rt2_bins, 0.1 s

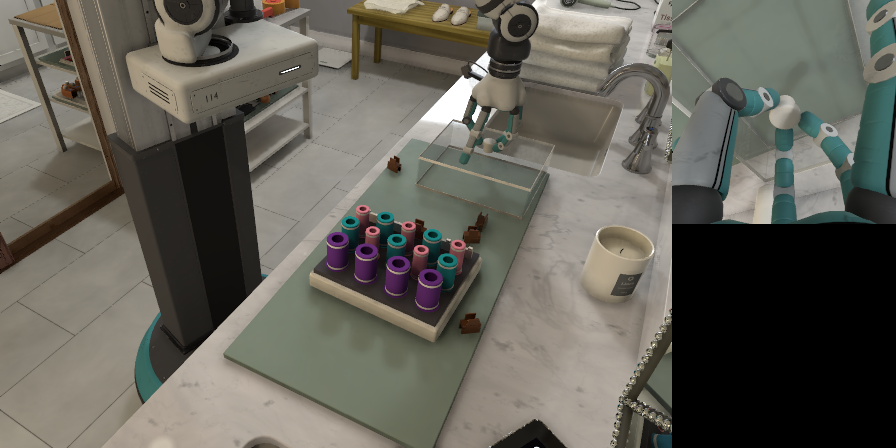R 478 411 110, 0 0 -100, 92 39 0, 26, tips 0 -20 146, 93 -31 143, 12 18 147, -12 17 146, -99 -32 140. Base. Camera 970 -501 672, -57 54 -62, 69 73 0

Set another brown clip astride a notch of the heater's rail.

0 128 128 128 128 128 129 213 128 126 128 128 128 128 129 129 128 127 129 128 128 128 128 128 128 128
